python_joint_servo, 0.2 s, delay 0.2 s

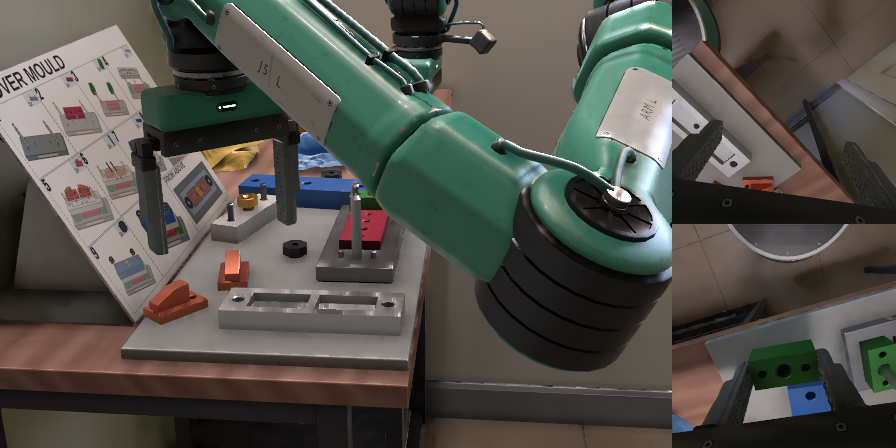R joints 99 21 -95 122 -84 84 -91, 405 -11 952, 0 0 -100, -18 98 0, 58. L joints -22 78 46 118 91 -116 -12, 377 543 1025, 0 0 -100, 56 83 0, 110. Torso joints 579. Base. Camera -40 1187 1298, 41 -85 -34, -91 -42 -3
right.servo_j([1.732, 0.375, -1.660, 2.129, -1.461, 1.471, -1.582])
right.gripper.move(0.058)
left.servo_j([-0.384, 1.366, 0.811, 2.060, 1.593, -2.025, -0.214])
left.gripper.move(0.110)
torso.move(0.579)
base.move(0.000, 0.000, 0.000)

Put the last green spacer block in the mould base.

right.servo_j([1.829, 0.193, -1.582, 1.983, -1.330, 1.517, -1.162])
right.gripper.move(0.047)
